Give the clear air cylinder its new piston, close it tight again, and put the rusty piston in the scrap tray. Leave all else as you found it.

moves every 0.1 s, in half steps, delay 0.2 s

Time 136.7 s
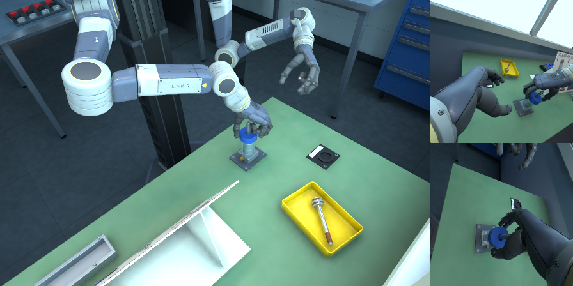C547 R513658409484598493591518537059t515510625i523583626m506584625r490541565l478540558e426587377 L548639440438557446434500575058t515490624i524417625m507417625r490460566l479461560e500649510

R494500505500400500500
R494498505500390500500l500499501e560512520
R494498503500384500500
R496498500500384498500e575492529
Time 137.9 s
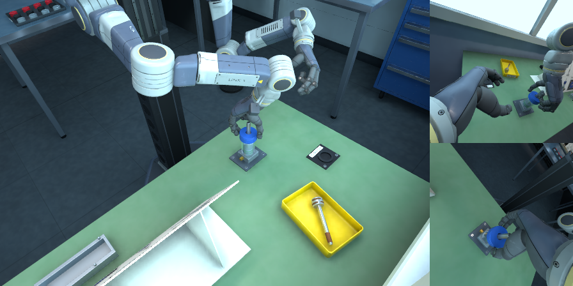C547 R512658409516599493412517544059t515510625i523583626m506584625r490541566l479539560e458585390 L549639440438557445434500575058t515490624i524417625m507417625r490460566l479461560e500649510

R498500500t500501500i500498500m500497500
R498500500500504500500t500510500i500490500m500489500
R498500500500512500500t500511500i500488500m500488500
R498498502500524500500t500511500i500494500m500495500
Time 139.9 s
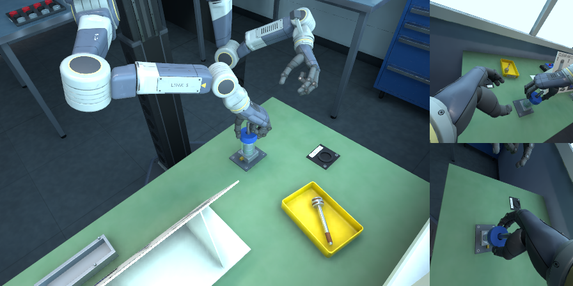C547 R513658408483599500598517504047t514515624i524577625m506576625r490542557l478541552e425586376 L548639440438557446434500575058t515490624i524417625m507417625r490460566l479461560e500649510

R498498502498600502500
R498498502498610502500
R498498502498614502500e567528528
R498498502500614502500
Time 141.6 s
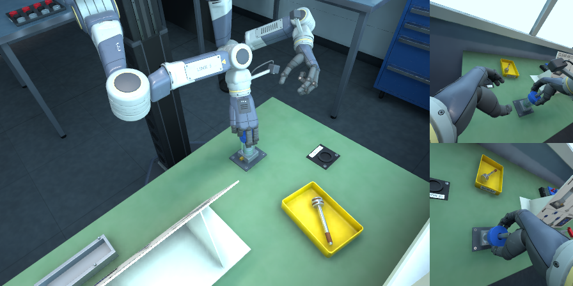C547 R512658408498599517517517403048t516514624i524578625m506576625r490543556l478541551e442597384 L548639440438557446434500575058t515490624i524417625m507417625r490460566l479461560e500649510

R502498504500438500500t501497500i500504500m500503500e468482481
R502498504500402500500t501494500i500506500m501505500r500499502l500499502
R500498504500386500500t500496500i500503500m501505500r500499504e439470472
R498498504500384500500t499499500m500503500l501498505 L496498500
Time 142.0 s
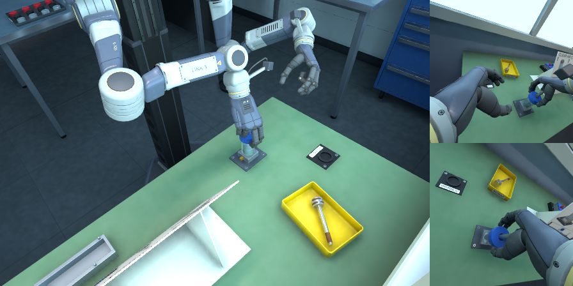C547 R513658408490598515557518420057t516510624i524582625m506581625r490542556l478541552e436594381 L549639440438557445434500575058t515490624i524417625m507417625r490460566l479461560e500649510

R498498504500394500500t499502500r500499506e460460482
R498500502500406498500m500499500l500500502
R498498502500414498500r500499505l500500502e483480494
R498498502500416498500r500500502
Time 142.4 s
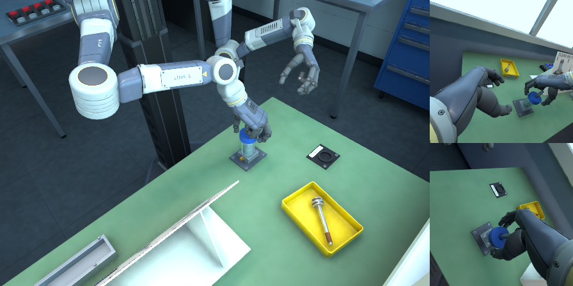C547 R513658409482598503597518485059t515509624i524584625m506584625r490541563l479539556e427586377 L548639440438557446434500575058t515490624i524417625m507417625r490460566l479461560e500649510

R498498504500416498500r500500502l500500502
R498500504500416500500l500500502
R496500504500412500500
R496500504500408500500l501500501e531520511
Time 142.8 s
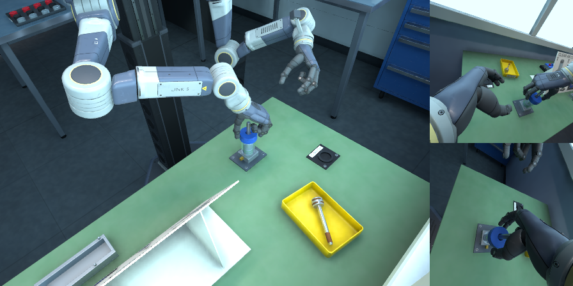C547 R513658409484598492587517546059t515510624i524584625m506583625r490540566l478539559e426588377 L548639440438557446434500575058t515490624i524417625m507417625r490460566l479461560e500649510

R496500504500400500500
R496498504500390498500e562508520
R494498503500384498500
R494498501500382500500e575492531
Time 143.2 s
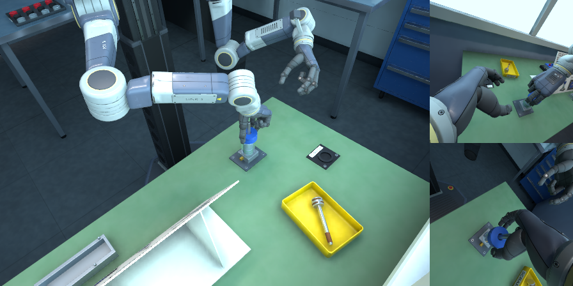C547 R512658409495599484532517593059t515510624i524584625m506583625r490540566l479539559e435591380 L548639440438557446434500575058t515490624i524417625m507417625r490460566l479461560e500649510

R494500501498382500500
R494500501498384500500e572474535
R494498499498384500500
R496498496500390500500e551474531
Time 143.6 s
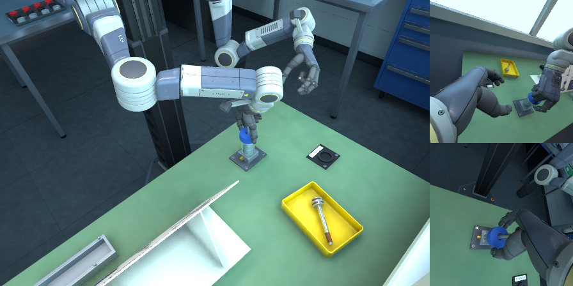C547 R512658409510599486447517583059t515510624i524584625m506583625r490540566l479539559e451588387 L548639440438557446434500575058t515490624i524417625m507417625r490460566l479461560e500649510

R498500498500428500500
hold
R498498498498496500500
hold
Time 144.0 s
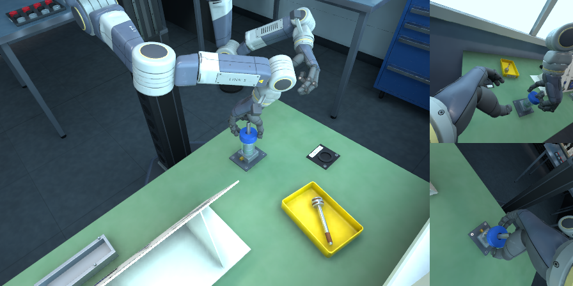C547 R512658409516599493412517544059t515510624i524584625m506583625r490540566l479539559e458585391 L548639440438557445434500575058t515490624i524417625m507417625r490460566l479461560e500649510

Rt500503500i500497500m500497500
R498500502500502500500t500512500i500488500m500488500
R498500502500504498500i500488500
R498498502500510498500t500503500i499500500m500499500
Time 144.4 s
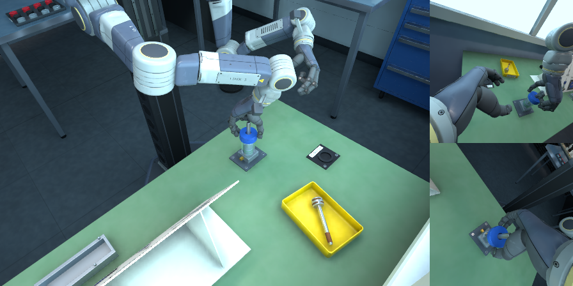C547 R512658409515599492412517544051t515513625i524579626m506579626r490540566l479539559e458585391 L548639440438557446434500575058t515490624i524417625m507417625r490460566l479461560e500649510

R498498502500520500500t501516498i499496499m500495498r500500498l500500498
R500500502500556500500t503529494i498489498m499489496r500500497
R500500504500594500500t503533491i499486497m499486495r500500497l501500497e459516476
R500500504500612500500t503535490i498482496m499483495r500500497
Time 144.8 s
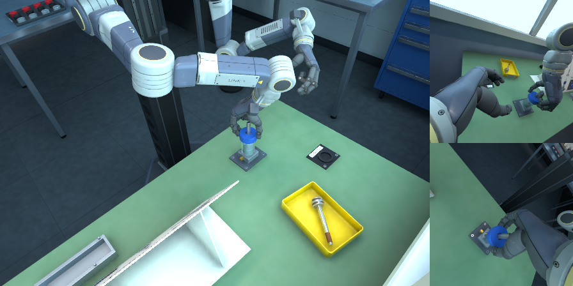C547 R512658409513598489424517563048t515515625i524578626m506578625r490540565l479539558e456587389 L548639440438557446434500575058t515490624i524417625m507417625r490460566l479461560e500649510

R500500504500616498500r500500497l501500498e438514466
R500498504500616498500r500500497l500500498
R500498504500616500500i498483497r500500497l500500498e427504469
R502498502500614500500
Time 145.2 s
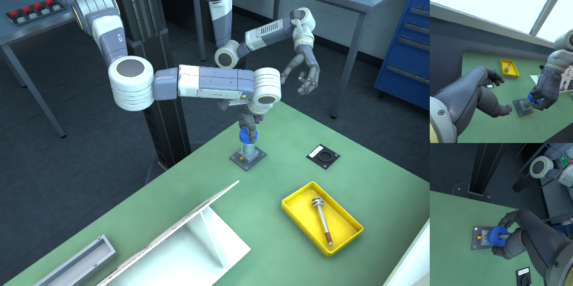C547 R512658409500598482499518598047t514515624i524577625m505577625r490540561l479539555e442590382 L548639440438557446434500575058t515490624i524417625m507417625r490460566l479461560e500649510

R502498502500612498500r500501497l500501498e440486478
R502498502500602498500
R500498502500590500500e473470489
R500498502498584500500t505535491r499501498l500501499
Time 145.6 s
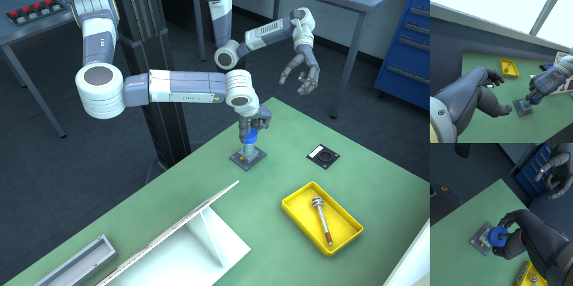C547 R512658409487599489572517567047t513515624i524577625m505577625r490541558l479540553e429587377 L548639440438557446434500575058t515490624i524417625m507417625r490460566l479461560e500649510

R500500502498580500500
R500500502500580500500e496508500
R500500500498582500500t506535490m501484496r500502499l500501499e495556507
R500500500498586500500
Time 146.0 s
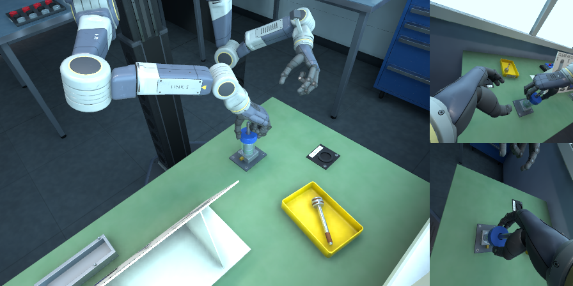C547 R512658408483599499598517512047t513515624i524577625m505577625r490542556l478541552e426583376 L548639440438557446434500575058t515490624i524417625m507417625r490460566l479461560e500649510

R498500500498590502500
R498500500498600502500
R498500500498610502500e556526521
R498500500498614502500
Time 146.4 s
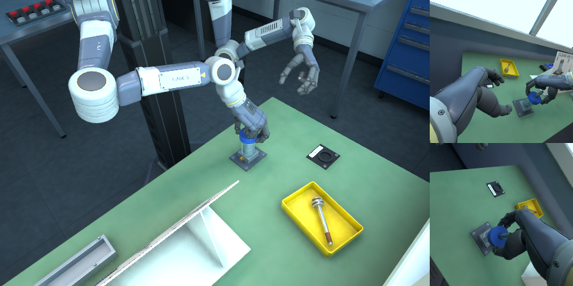C547 R512658408486598511583517446047t513515624i524577625m506577625r490543556l478542551e429592378 L548639440438557446434500575058t515490624i524417625m507417625r490460566l479461560e500649510

R498500500500616502500t507535490e572530535
R498498502500586502500
R500498502498538502500
hold
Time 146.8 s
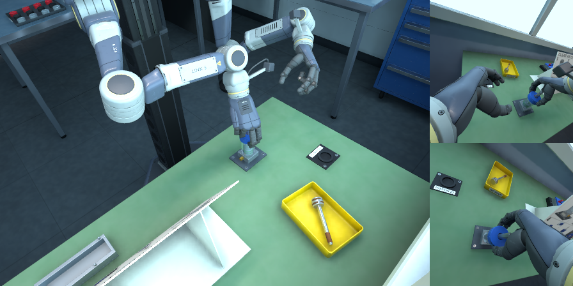C547 R512658408498598518520518404047t514515624i524577625m506577625r490543556l478542551e441598384 L548639440438557446434500575058t515490624i524417625m507417625r490460566l479461560e500649510

R500498502
R498498502500500500500
hold
hold
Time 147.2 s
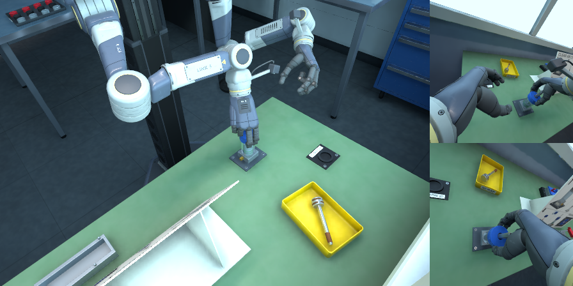C547 R512658408498599517516517403047t515516624i524577625m506577625r490543556l478542551e442598385 L548639440438557446434500575058t515490624i524417625m507417625r490460566l479461560e500649510

hold
hold
R498498502500500500500
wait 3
R502498502500498502500t504523495i498488498m500489497
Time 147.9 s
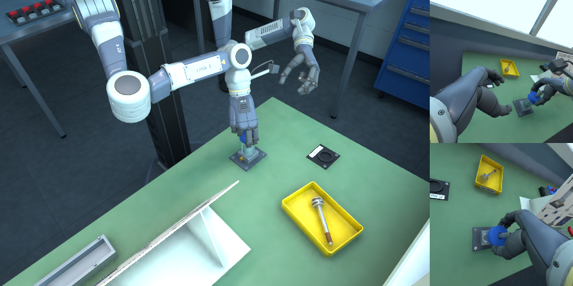C547 R512658408499599517516517403047t515516624i524578625m506577625r490543556l478542551e442598385 L548639440438557446434500575058t515490624i524417625m507417625r490460566l479461560e500649510

R504500502502494502500t501505500i500497500m500497500
R502498502502488502500t500499500i500501500m500501500
R502498502500476500500t500498500i500503500m500502500
R504500504500440500500t500498500i500504500m500503500e468484481
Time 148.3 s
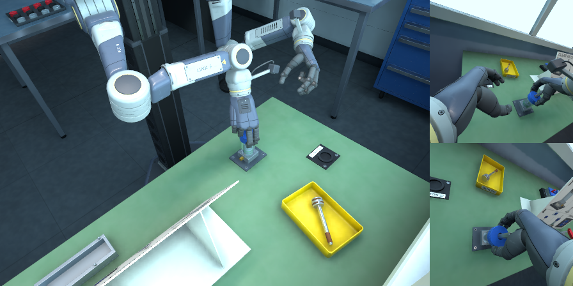C547 R512658408497598517520517404050t515513625i524579626m506578626r490543556l478542551e442598384 L548638440438557446434500575058t515490624i524417625m507417625r490460566l479461560e500649510

R502500504500404500500t500495500i500505500m500505500r500499501l500500501e447472471
R498498502500386500500t500495500m501506500r500498504l501498503
R498498502500384500500t500498500i500501500m501503500l501497504e441470476
R498498502500394500500m500499500r500499506l500499503e458458480
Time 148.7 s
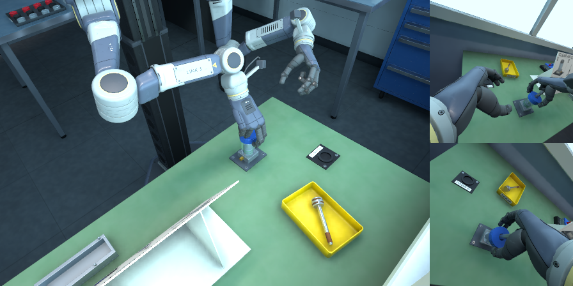C547 R513658409487598512573518434060t515509625i524584625m506584626r490542557l478542552e432593379 L548639440438557445434500575058t515490624i524417625m507417625r490460566l479461560e500649510

R500498502500406498500t500502500m500498500l500499502e473462487
R500498504502412498500r500500502l500500502
R498500504500414500500r500500502
R498500502500416500500r500500502l500500502
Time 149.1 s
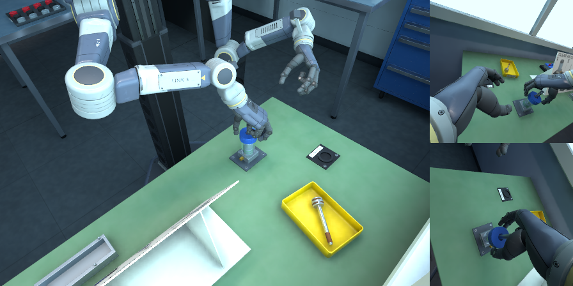C547 R513658409482598500598518502059t515510625i524584626m506583626r490541563l478539556e425586376 L548639440438557446434500575058t515490624i524417625m507417625r490460566l479461560e500649510

R496498502500414500500r500500502
R496498504500412498500r500500502l501500502e519522508
R496500504502408498500
R496500502500398500500r500499501e546516516
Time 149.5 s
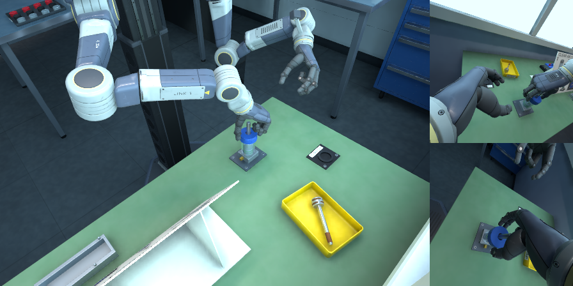C547 R512658409486598489577517561058t515510625i524584626m507583626r490541565l478539558e427590377 L548639440438557446434500575058t515490624i524417625m507417625r490460566l479461560e500649510

R494500505500388500500l500500501
R494498503500384500500e571496525
R494498503500384500500
R496498500498384498500e574484533
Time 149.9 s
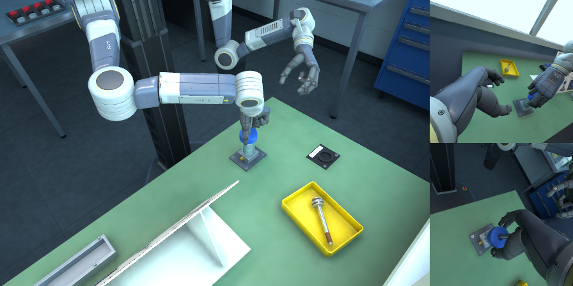C547 R512658409499599483508517598058t515510625i524584626m507583626r490540566l479539559e440592382 L548639440438557446434500575058t515490624i524417625m507417625r490460566l479461560e500649510

R494500501498384498500e572470533
R494498499498384500500
R496498496498392500500e551478531
R498498496498432500500
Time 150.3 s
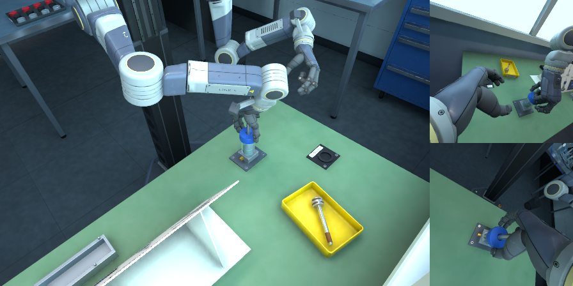C547 R512658409513598489429517568058t515510625i524584626m507583626r490540566l479539559e454587388 L548639440438557446434500575058t515490624i524417625m507417625r490460566l479461560e500649510

hold
hold
R498500500500500500500
hold
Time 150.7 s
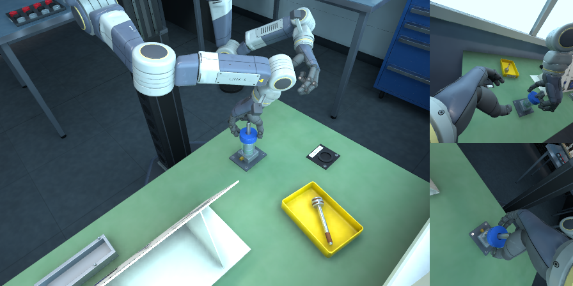C547 R512658409516598492412518544058t515510625i524584626m507583626r490540566l479539559e458585391 L548639440438557446434500575058t515490624i524417625m507417625r490460566l479461560e500649510

hold
R498500502500502500500t500504500i500496500m500496500
R496500502500504500500t500512500i500488500m500488500
R496498500500510500500i500488500m500488500
R498498500500522500500t500501500i499499500m500499500
